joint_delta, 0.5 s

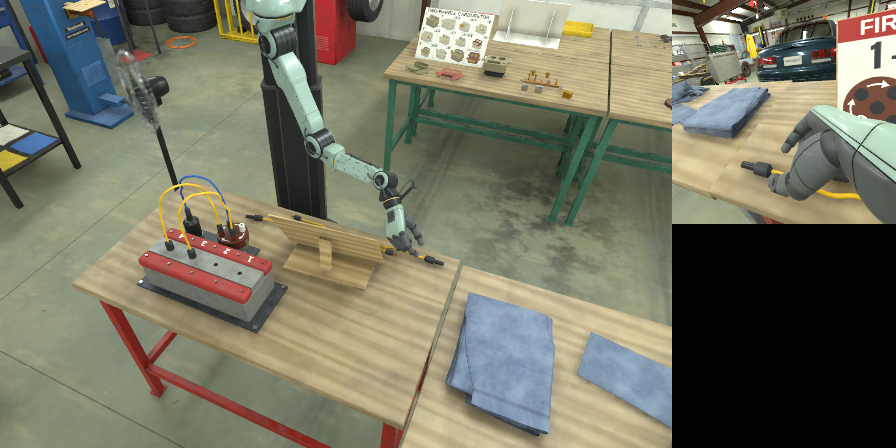R joints -50 25 70 -31 -47 95, 608 544 47, 24 65 -72, 94 -33 2, 24, tips 19 26 149, 20 86 150, 8 52 89, -14 49 80. Torso joints 669. Base. Camera 1749 381 1186, -73 -8 -67, -9 100 -2

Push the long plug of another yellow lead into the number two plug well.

R499504485493506528499t500500500i500500500m500500500r500500500 B500500500
